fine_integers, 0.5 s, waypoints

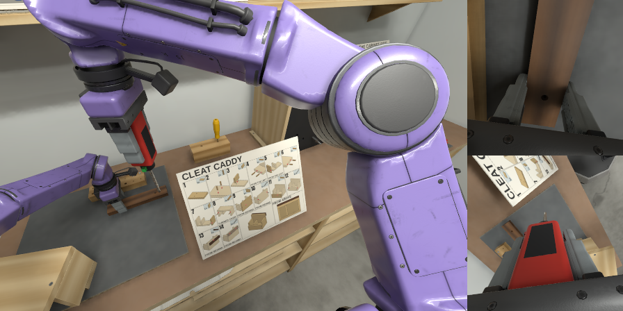R 442 80 423, 0 0 -100, -97 24 0, 46. L 629 288 27, 0 0 -100, -99 -17 0, 44. Base. Head -15 43. Camera 131 -22 655, 70 -20 -68, -27 -96 0
44242,8000,42256,-19336,24734,67,4612,62904,28832,2700,24048,-20204,-35,4433,0,0,0,-2700,7501

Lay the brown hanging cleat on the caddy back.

44187,7973,42399,-19331,24730,61,3641,57031,32412,13154,22091,-18077,1250,3447,2,-1,-2,-2697,7502
